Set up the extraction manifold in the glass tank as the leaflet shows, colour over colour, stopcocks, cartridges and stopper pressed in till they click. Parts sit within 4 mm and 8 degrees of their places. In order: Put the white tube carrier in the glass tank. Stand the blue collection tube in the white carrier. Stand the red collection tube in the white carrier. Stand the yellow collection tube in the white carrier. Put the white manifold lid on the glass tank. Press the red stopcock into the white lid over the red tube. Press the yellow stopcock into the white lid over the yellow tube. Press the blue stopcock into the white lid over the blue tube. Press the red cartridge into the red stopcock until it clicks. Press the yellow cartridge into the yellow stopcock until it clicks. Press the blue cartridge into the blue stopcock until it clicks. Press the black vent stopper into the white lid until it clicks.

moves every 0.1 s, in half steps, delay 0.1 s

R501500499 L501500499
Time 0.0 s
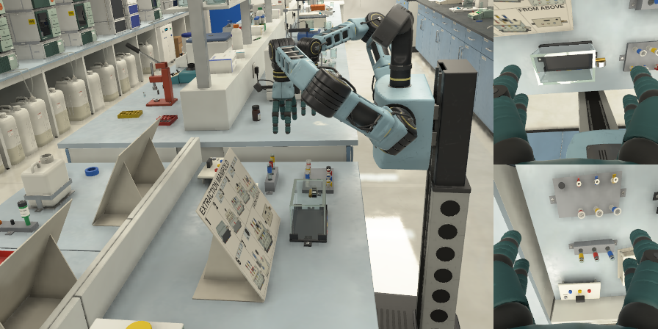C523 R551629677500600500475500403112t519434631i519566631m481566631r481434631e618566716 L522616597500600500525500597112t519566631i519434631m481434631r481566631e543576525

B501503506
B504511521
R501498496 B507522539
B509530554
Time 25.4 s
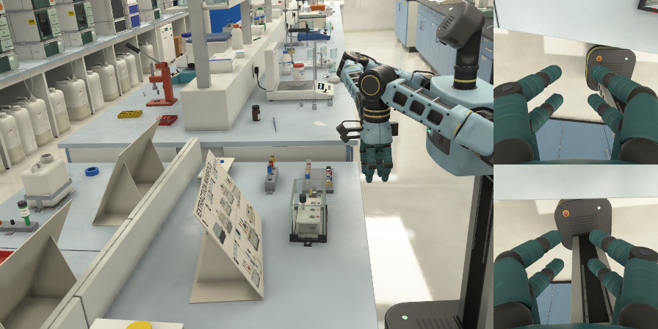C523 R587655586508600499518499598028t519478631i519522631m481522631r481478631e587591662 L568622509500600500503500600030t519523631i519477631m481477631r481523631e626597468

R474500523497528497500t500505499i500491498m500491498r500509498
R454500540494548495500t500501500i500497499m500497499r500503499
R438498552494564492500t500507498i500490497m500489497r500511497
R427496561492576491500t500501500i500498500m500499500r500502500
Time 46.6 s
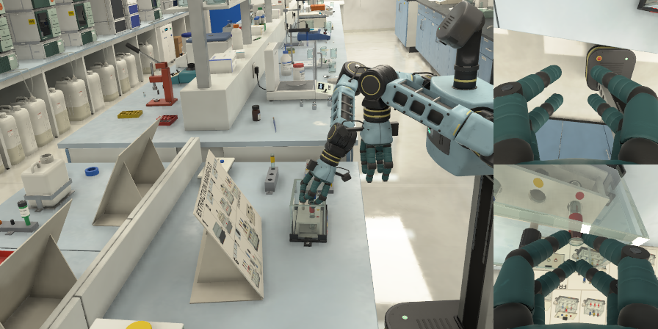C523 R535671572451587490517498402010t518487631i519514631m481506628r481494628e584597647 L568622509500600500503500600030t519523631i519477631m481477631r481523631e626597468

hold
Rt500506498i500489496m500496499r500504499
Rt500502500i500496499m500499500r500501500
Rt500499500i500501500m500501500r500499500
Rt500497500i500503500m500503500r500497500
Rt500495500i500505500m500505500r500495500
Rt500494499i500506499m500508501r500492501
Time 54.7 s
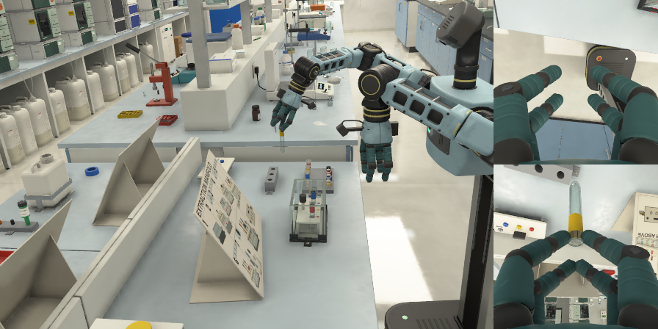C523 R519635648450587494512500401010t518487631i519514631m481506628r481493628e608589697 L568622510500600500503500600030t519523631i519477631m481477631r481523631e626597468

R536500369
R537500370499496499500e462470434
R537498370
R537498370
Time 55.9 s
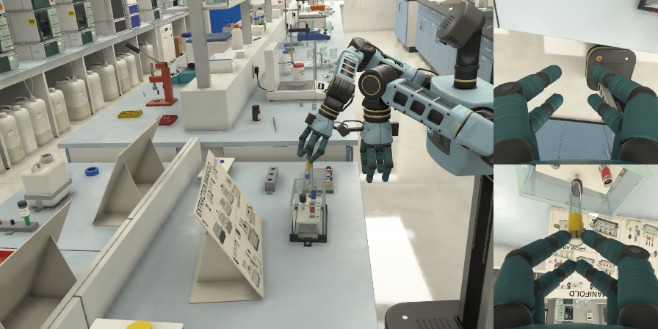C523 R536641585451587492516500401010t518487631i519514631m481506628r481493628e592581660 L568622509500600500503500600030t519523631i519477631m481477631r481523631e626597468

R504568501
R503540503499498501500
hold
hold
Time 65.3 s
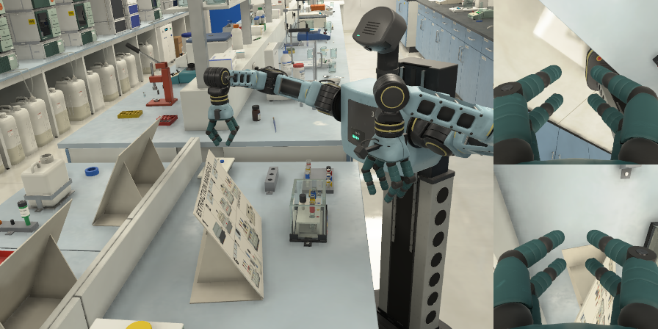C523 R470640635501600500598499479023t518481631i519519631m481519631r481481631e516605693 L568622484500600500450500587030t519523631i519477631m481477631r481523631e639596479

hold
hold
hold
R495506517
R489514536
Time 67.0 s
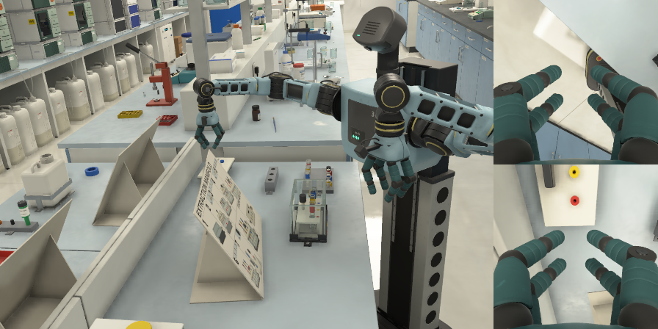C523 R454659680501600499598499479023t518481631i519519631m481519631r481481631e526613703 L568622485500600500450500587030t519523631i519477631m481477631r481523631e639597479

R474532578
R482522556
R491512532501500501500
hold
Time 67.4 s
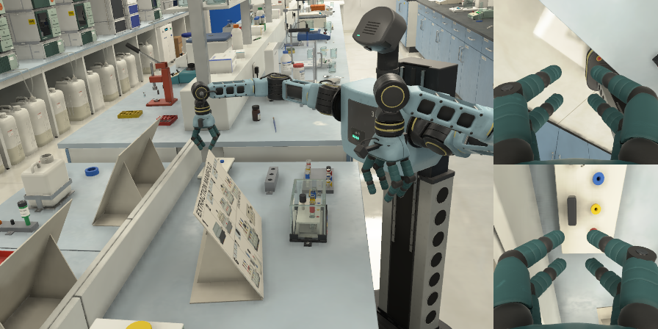C523 R448665694500600499598500480023t518481631i519519631m481519631r481481631e525613702 L568622485500600500450500587030t519523631i519477631m481477631r481523631e639597479

hold
hold
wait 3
R501496499
hold
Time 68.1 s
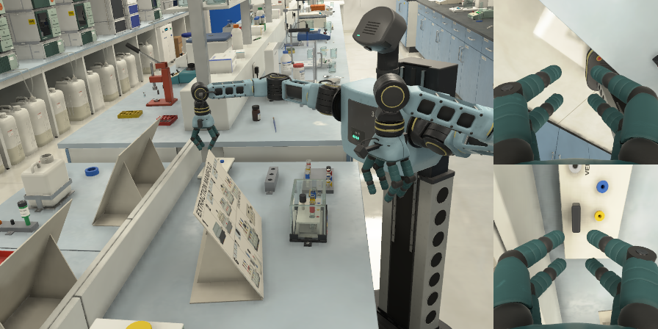C523 R448666695500600500598500480023t518481631i519519631m481519631r481481631e524613701 L568622485500600500450500587030t519523631i519477631m481477631r481523631e639597479

hold
R503498500
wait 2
R503518500
R504538498
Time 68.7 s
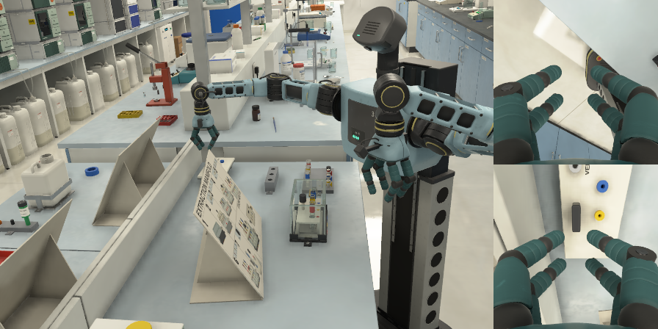C523 R448666695500600500598500480023t518481631i519519631m481519631r481481631e524613701 L568622485500600500450500587030t519523631i519477631m481477631r481523631e639597479

R504562498
R504572498
R503568500
R503556500
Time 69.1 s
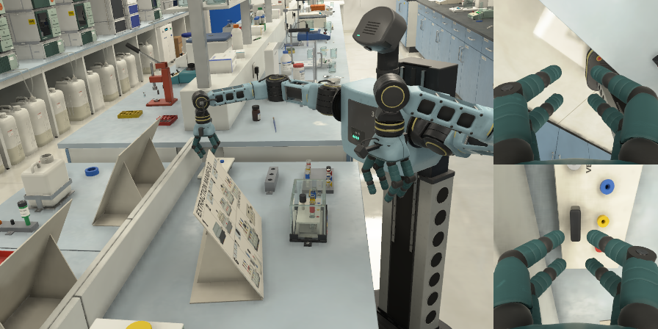C523 R448676695500600500598500480023t518481631i519519631m481519631r481481631e524614701 L568622485500600500450500587030t519523631i519477631m481477631r481523631e639597479

R503542500
R503534500
R501522499
hold
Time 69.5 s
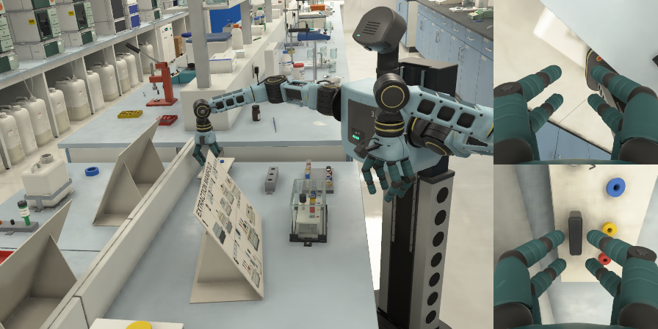C523 R448684695500600500598500480023t518481631i519519631m481519631r481481631e523615701 L568622485500600500450500587030t519523631i519477631m481477631r481523631e639597479

hold
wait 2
Rt500505500i500496500m500495500r500505500
hold
Rt500505500i500496500m500495500r500505500
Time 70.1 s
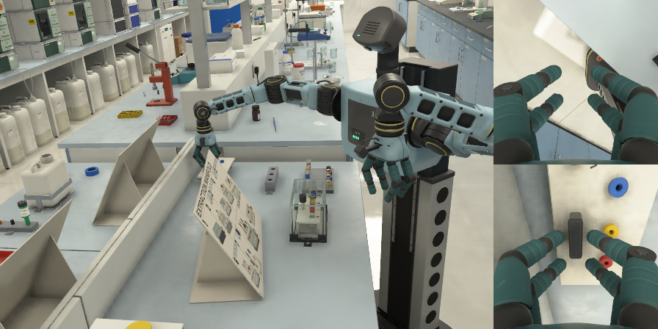C523 R448685695500600500598500480021t518482631i519519631m481519631r481481631e523615701 L568622485500600500450500587030t519523631i519477631m481477631r481523631e639597479

Rt500505500i500496500m500495500r500505500
Rt500505500i500496500m500495500r500505500
Rt500500499i500496500m500495500r500505500
Rt500499499i500501500m500495500r500505500
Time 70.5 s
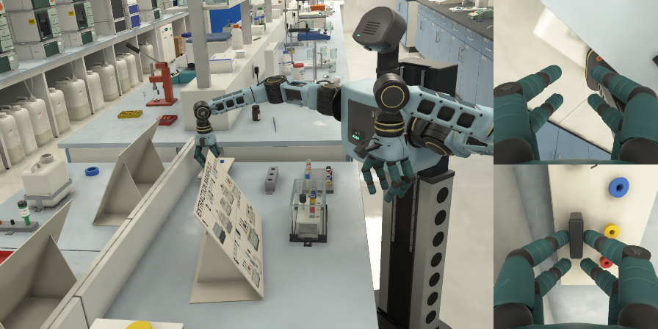C523 R448685695500600500598500480012t518487632i519515631m481512631r481488631e523615701 L568622485500600500450500587030t519523631i519477631m481477631r481523631e639597479

Rm500495500r500505500
Rm500495500r500505500
Rt500504498i500492497m500494497r500506497
Rt500514494i500477490m500481489r500519489
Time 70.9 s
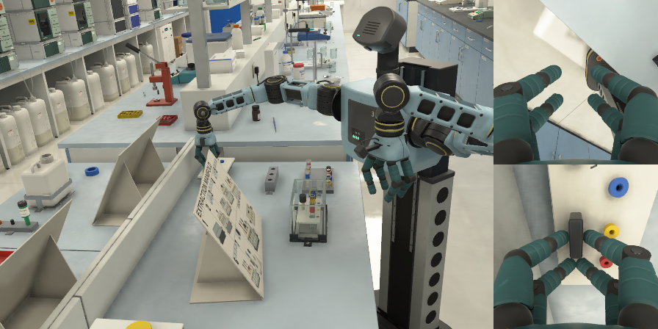C523 R448685695500600500598500480014t518486631i519515631m481507631r481493631e523615701 L568622485500600500450500587030t519523631i519477631m481477631r481523631e639597479

Rt500522489i500466480m500469478r500531478
Rt500524487i500464477m500467475r500533475
Ri500465477
R503484500
R503464500500500497500
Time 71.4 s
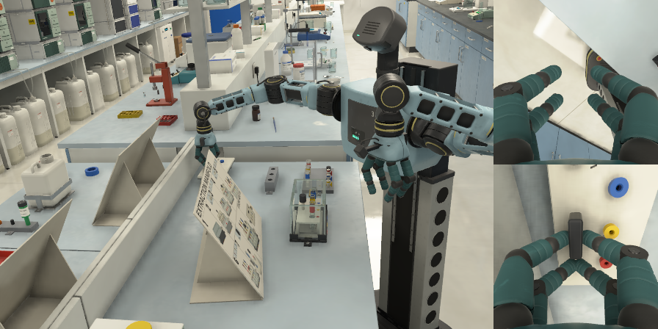C523 R448685695500600500598500480007t518488630i519512630m481505630r481495630e523615701 L568622485500600500450500587030t519523631i519477631m481477631r481523631e639597479

R512442487
R529428461498500493500
R550424432499500492500
R564430410498500490500t500521489i500464475
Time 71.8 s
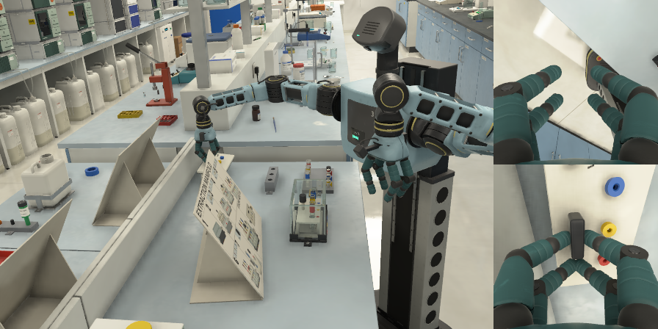C523 R449678693501600499598499480007t518489629i519513631m481505630r481495630e525615702 L568622485500600500450500587030t519523631i519477631m481477631r481523631e639597479

R573436396498498490500
R577442392498498487500
R581446390498498487500
R580446389
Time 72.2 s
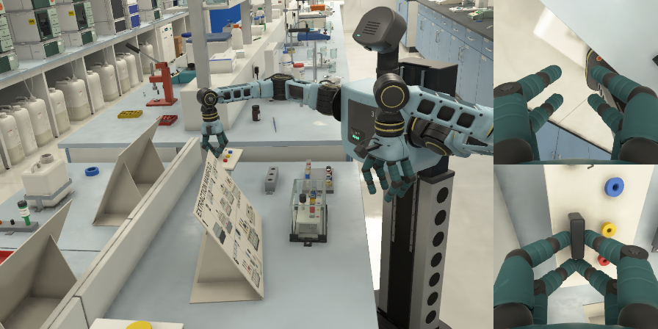C523 R460667678506600499598494480007t518489629i519513631m481505630r481495630e529615705 L568622485500600500450500587030t519523631i519477631m481477631r481523631e639596479

R581446387498500493500
R582448389
R582452389498498496500
R584456387
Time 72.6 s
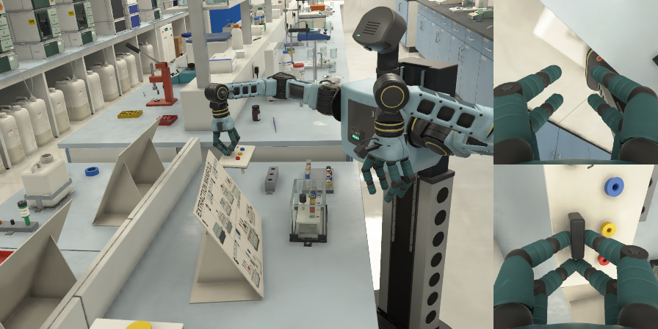C523 R473658659509600499598491480007t518490629i519513631m481505630r481495630e529614705 L568622485500600500450500587030t519523631i519477631m481477631r481523631e639596479

R584460384
R584466384
R585472383
R585476383e449476455
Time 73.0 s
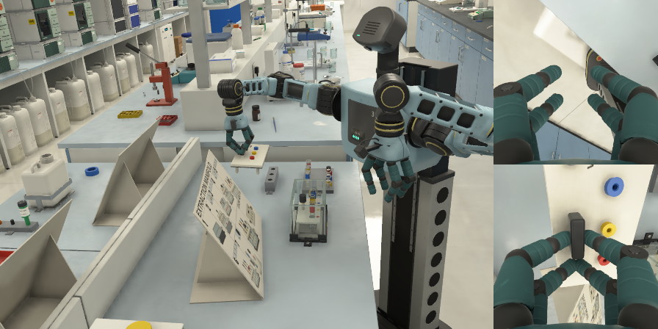C523 R486652641509600499598491481007t518490629i519513631m481505630r481495630e525612702 L568622485500600500450500587030t519523631i519477631m481477631r481523631e639596479

R588482383e444472448
R588486383498498496500e439466436
R588492383t500520490i500463474e437466426
R586496381
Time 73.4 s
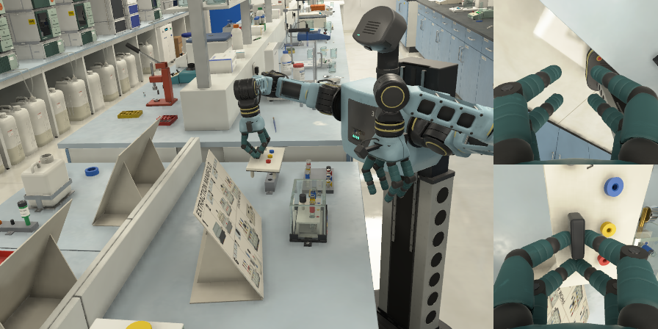C523 R500649621510600499598490481007t518490629i519513631m481505630r481495630e516608694 L568622485500600500450500587030t519523631i519477631m481477631r481523631e639596479

R588498383
R588498383
R586498384
R584498387497498497500e460468376
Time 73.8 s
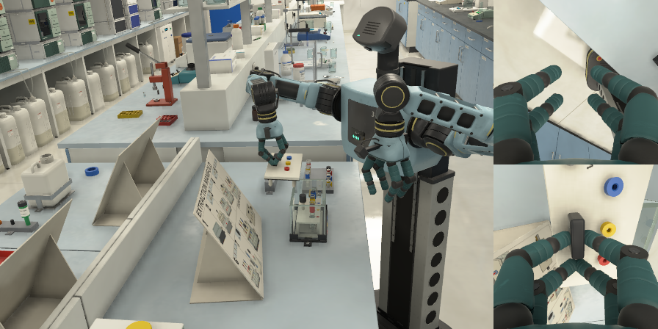C523 R514648602510599499598490482007t518489629i519513631m481505630r481495630e506603678 L568622484500600500450500587030t519523631i519477631m481477631r481523631e639597479

R573498402e473470388
R559498424
R540500452
R521500476
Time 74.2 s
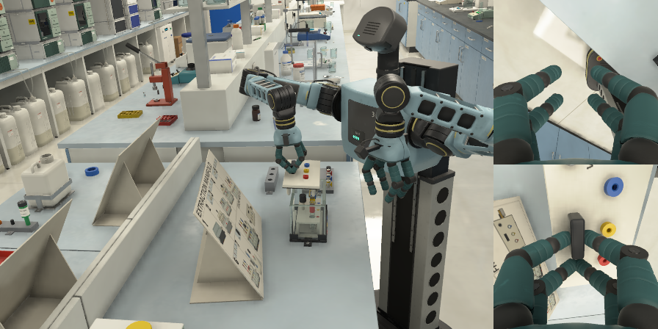C523 R526648584510599499598490483007t518489629i519513631m481505630r481495630e500597659 L569622484500600500450500587030t519523631i519477631m481477631r481523631e639597479

R509500492
hold
hold
hold
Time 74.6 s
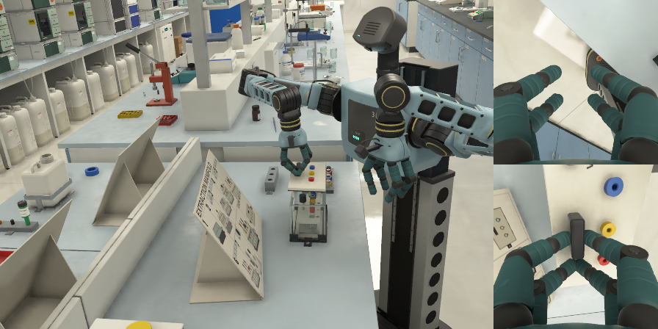C523 R529649581511599498598489483007t518489629i519513631m481505630r481495630e500597655 L569622484500600500450500587030t519523631i519477631m481477631r481523631e639597479

hold
hold
R502498504
hold
Ri500463473
R500498503
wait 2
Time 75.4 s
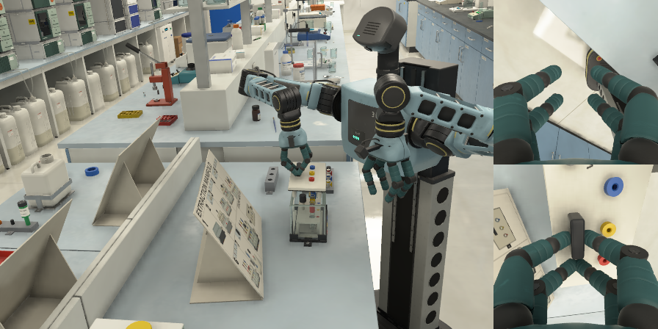C523 R529649581511599498598489483007t518489629i519513631m481505630r481495630e500597656 L569622484500600500450500587030t519523631i519477631m481477631r481523631e639597479

R499500504500502497500
R497504503499502492500
R497510503499502492500
R499516504499502492500
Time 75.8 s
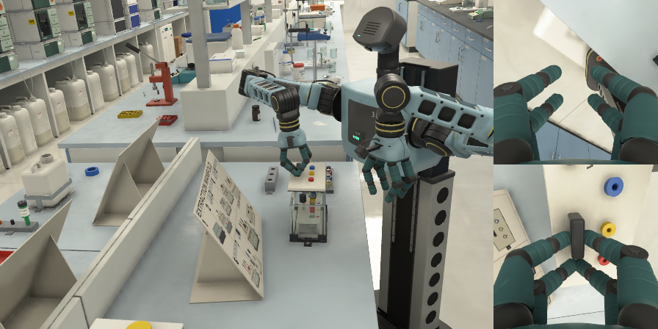C523 R528649582513599498597486482007t518489629i519513631m481505630r481495630e500597656 L569622484500600500450500587030t519523631i519477631m481477631r481523631e639597479

R499520504
R502524504
R500528503
R501528501t501519491i499462472
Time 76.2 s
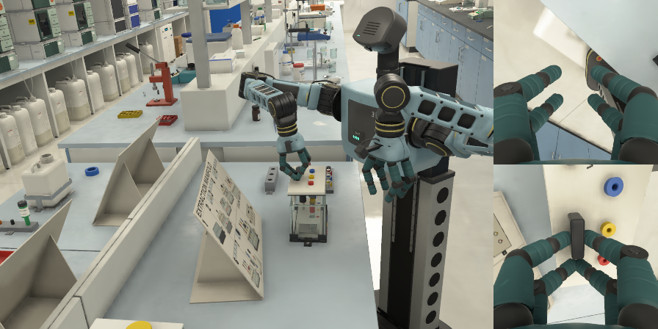C523 R528653582516599498597484482007t518489629i519513631m481505630r481495630e499600657 L569622484500600500450500587030t519523631i519477631m481477631r481523631e639597479

R501528501
R500528503
R502528504
R500526503
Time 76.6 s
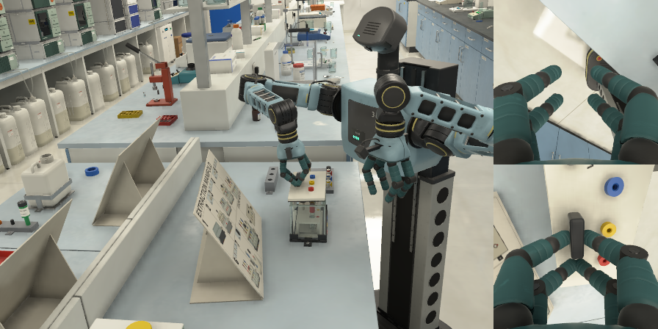C523 R528658582516599498597484482007t519489629i519512631m481505630r481495630e499602657 L569622484500600500450500587030t519523631i519477631m481477631r481523631e639597479

hold
R500508503
hold
hold
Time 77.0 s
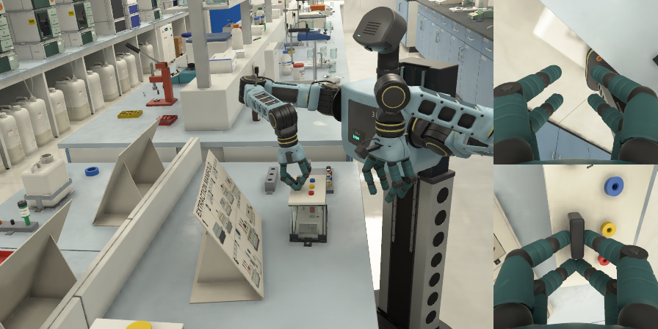C523 R528661582516599497597484482007t519489629i519513631m481505630r481495630e498603657 L569622484500600500450500587030t519523631i519477631m481477631r481523631e639597479

hold
R500502503t500510496i500478489m500482490r500518490
Rt500499500i500499500m500501500r500501500
Rt500498500i500502500m500502500r500498500
Rt500496501i500503500m500504500r500496500
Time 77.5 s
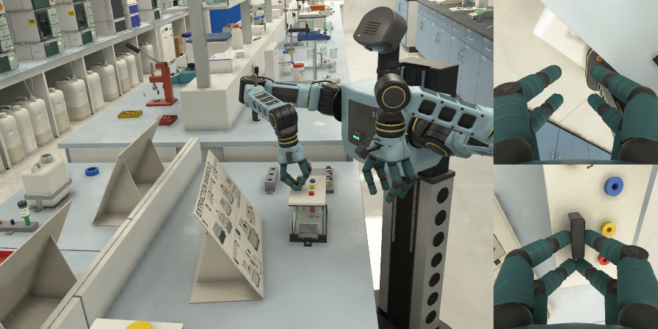C523 R528661582516599498597484482010t519488629i519514632m481507630r481494630e498603657 L569622484500600500450500587030t519523631i519477631m481477631r481523631e639597479

Rt500492501i500505499m500510500r500489500
Rt500492501i500506499m500511500r500489500
Rt500497501i500504500
Rt500500501i500501500r500495501
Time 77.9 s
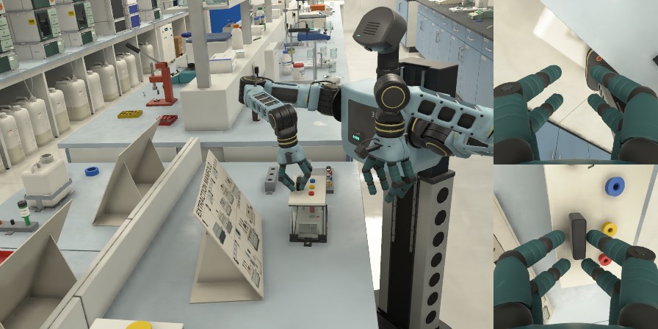C523 R528661582516599498597484482023t519480630i519520631m481516630r481484630e498604657 L569622484500600500450500587030t519523631i519477631m481477631r481523631e639597479

R501488501i500499500
R501470501m500501501
R501444501t500499500r500499500
R501422501
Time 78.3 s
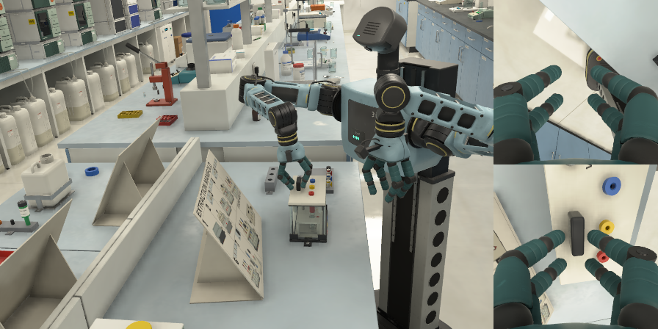C523 R528659582516599497597484482023t519481631i519520631m481519631r481481631e499603657 L569622484500600500450500587030t519523631i519477631m481477631r481523631e639597479

R501416501
R501426501
R500450503
R500474503
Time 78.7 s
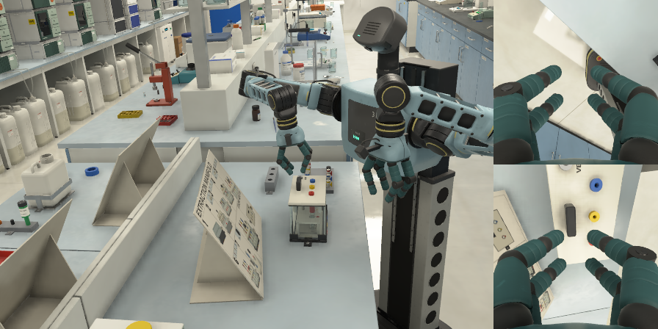C523 R528646582516599497597484482024t519480631i519520631m481519631r481481631e500598657 L569622484500600500450500587030t519523631i519477631m481477631r481523631e639597479

hold
hold
hold
hold
B499505497
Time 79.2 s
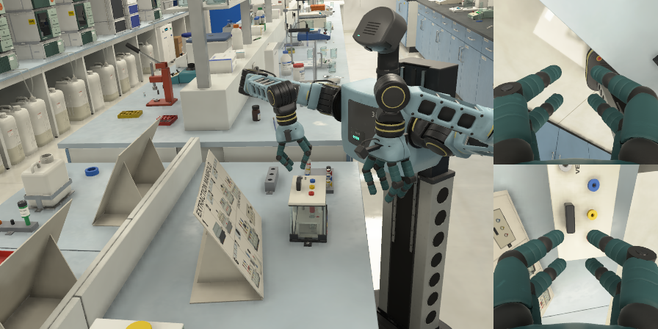C523 R528644582516599497597484482024t519480631i519520631m481519631r481481631e500597657 L569622484500600500450500587030t519523631i519477631m481477631r481523631e639597479

B498513492
B497523486
B497532480
R507498495 B496540475
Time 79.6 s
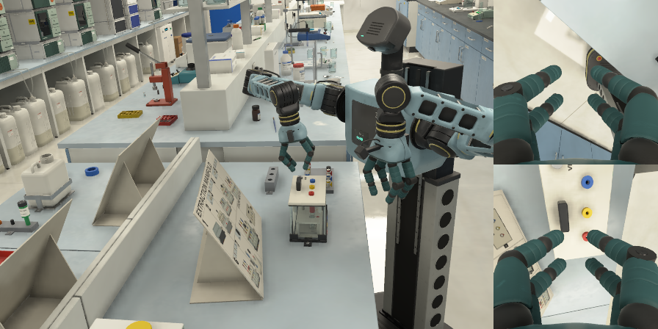C523 R531644580516599497596483479024t519480631i519520631m481519631r481481631e504597655 L569622481500600500453500588030t519523631i519477631m481477631r481523631e639597475

B495548470
B494554466
R503498500 B494560462
B494564460
